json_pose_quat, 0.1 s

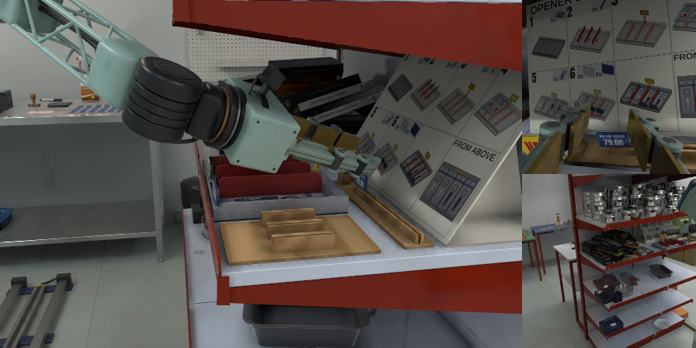R 1038 -604 404, 90 29 -32, 18 -92 -34, 56. Base. Camera 746 -1328 599, 18 94 -29, 98 -18 0
{"arm": {"position": [1.038, -0.604, 0.404], "rotation": [0.194, -0.813, 0.020, -0.549], "gripper": 0.056}, "base": [0.000, 0.000, 0.000]}

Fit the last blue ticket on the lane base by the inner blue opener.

{"arm": {"rotation": [0.192, -0.811, 0.022, -0.553]}}
